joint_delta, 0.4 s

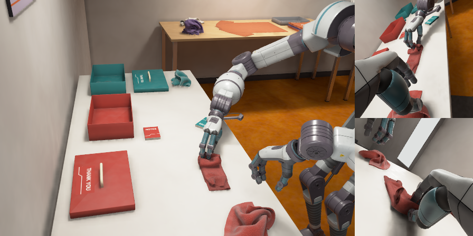R joints 68 45 -66 102 45 -19 13, 749 -32 26, 34 37 -86, 59 63 51, 11, tips 23 45 151, 30 76 153, 6 79 153. L joints 75 63 -55 103 95 -62 -37, 678 286 117, 1 0 -100, -40 92 -1, 41, tips 22 -27 153, 29 -89 155, 6 -89 154. Torso joints 463. Base. Camera 1248 976 789, -30 -83 -47, -94 33 2

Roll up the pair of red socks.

R479496513493482537497489t500505499i500495499m500495500 L500500500500500500500499t500500500i500500500m500500500 B500500500
